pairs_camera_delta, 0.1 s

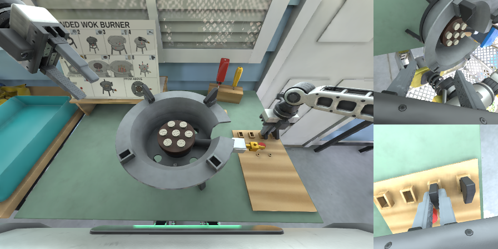R 351 33 554, 0 62 79, 100 2 -1, 11. L -225 -85 272, 59 71 38, 78 -39 -49, 62. Base. Head 0 52. Camera 496, 0 -62 -79

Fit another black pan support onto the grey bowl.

R: position x=+0 y=-8 z=-10 grip=-11 | L: position x=+0 y=+0 z=+0 | base forward=+0 left=+0 turn_left=+0.0 | head pan=+0.1 tilt=-0.1
